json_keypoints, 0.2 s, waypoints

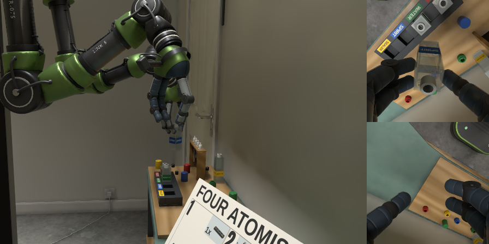R 421 -340 1138, 0 0 -100, -57 82 0, 38, tips 0 -28 145, 12 27 147, -12 27 147. L 482 16 1045, 9 -10 -99, 76 65 0, 27, tips 0 23 145, 12 -21 146, -12 -21 146. Base. Camera 330 -1088 1251, 16 97 -16, 99 -15 3
{"right": {"points": [421.2, -340.4, 1258.3, 437.5, -364.0, 1138.2, 404.1, -316.2, 1138.4], "thumb": [0.0, -28.1, 145.2], "index": [11.5, 27.2, 146.6], "middle": [-11.5, 27.3, 146.7]}, "left": {"points": [470.8, 28.6, 1163.9, 499.7, 31.5, 1045.2, 464.2, 1.1, 1045.0], "thumb": [0.0, 22.6, 145.3], "index": [11.5, -21.3, 146.5], "middle": [-11.5, -21.3, 146.5]}, "base": [0.0, 0.0, 0.000]}

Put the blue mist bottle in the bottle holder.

{"right": {"points": [421.2, -340.5, 1258.3, 437.5, -363.5, 1138.2, 404.2, -316.4, 1138.4], "thumb": [0.0, -27.9, 145.2], "index": [11.5, 27.0, 146.7], "middle": [-11.5, 27.4, 146.7]}, "left": {"points": [447.7, -21.0, 1176.2, 467.8, -31.2, 1057.4, 439.2, -42.2, 1057.4], "thumb": [0.0, 18.1, 144.3], "index": [11.5, -17.6, 145.5], "middle": [-11.5, -17.6, 145.5]}, "base": [-0.3, -0.3, 0.000]}
